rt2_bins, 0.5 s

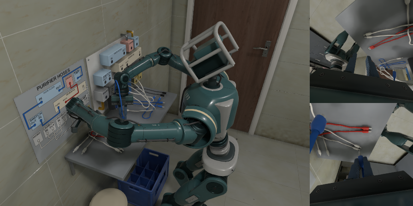R 442 112 1021, -13 30 -94, -89 -45 -2, 13. L 463 244 1033, -38 -41 -83, 73 -68 0, 28. Base. Camera -62 955 1763, 30 -78 -56, -93 -37 1

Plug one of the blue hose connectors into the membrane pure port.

0 137 122 159 84 108 174 255 136 135 99 101 153 186 190 128 128 128
